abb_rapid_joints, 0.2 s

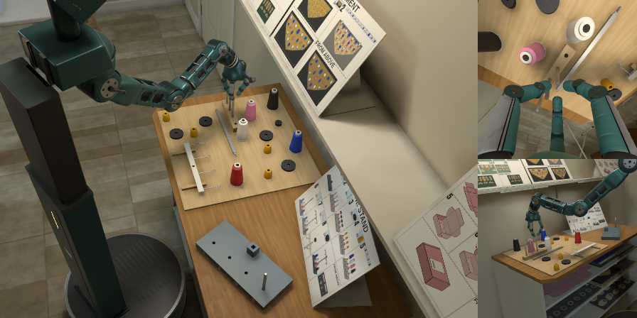R joints -7 43 70 -19 -78 -152, 656 35 158, 0 0 -100, -92 39 0, 24, tips 0 -20 152, 17 10 153, -18 10 152. Torso joints 709. Base. Camera -396 -1073 1440, 48 48 -74, 74 -68 4
MoveAbsJ [-6.9,43.3,69.8,-18.9,-77.5,-152.1], vmax, fine, tool0;
g_MoveTo 23.9;
Set_thumb [0.0,-20.4,152.1];
Set_index [17.2,9.9,152.6];
Set_middle [-17.7,10.2,152.1];
Set_torso [708.7];
Set_base [0.0,0.0,0.0];

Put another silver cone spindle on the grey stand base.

MoveAbsJ [-6.8,42.6,68.5,-19.1,-75.6,-151.4], vmax, fine, tool0;
g_MoveTo 24.1;
Set_thumb [0.0,-19.8,152.0];
Set_index [17.9,10.1,152.4];
Set_middle [-17.8,10.2,152.1];
